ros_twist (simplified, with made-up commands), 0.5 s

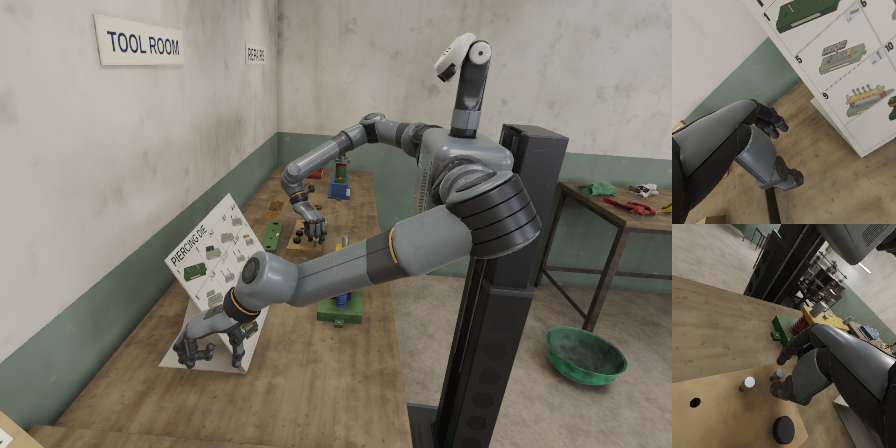R 429 -258 60, -7 6 -100, -73 68 9, 14, tips 17 25 124, 25 68 125, 6 44 74, -13 40 66. L 520 420 113, 0 0 -100, -100 -4 0, 65, tips 17 -6 123, 27 -87 125, 6 -87 125, -13 -40 66. Base. Camera 272 976 633, 6 -92 -38, -99 -9 6

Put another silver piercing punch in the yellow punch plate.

right_twist: {linear: {x: 0.000, y: 0.000, z: 0.000}, angular: {x: 0.00, y: 0.00, z: 0.00}}
right_gripper: {position: 0.001}
right_thumb: {thumb_x: 0.000, thumb_y: 0.021, thumb_z: 0.000}
right_index: {index_x: 0.000, index_y: -0.015, index_z: 0.000}
right_middle: {middle_x: 0.000, middle_y: 0.000, middle_z: 0.000}
right_ring: {ring_x: 0.000, ring_y: 0.000, ring_z: 0.000}
left_twist: {linear: {x: 0.000, y: 0.000, z: 0.000}, angular: {x: 0.00, y: 0.00, z: 0.00}}
left_gripper: {position: 0.065}
left_thumb: {thumb_x: 0.000, thumb_y: 0.000, thumb_z: 0.000}
left_index: {index_x: 0.000, index_y: 0.000, index_z: 0.000}
left_middle: {middle_x: 0.000, middle_y: 0.000, middle_z: 0.000}
left_ring: {ring_x: 0.000, ring_y: 0.000, ring_z: 0.000}
cmd_vel: {linear: {x: 0.000, y: 0.000}, angular: {z: 0.000}}
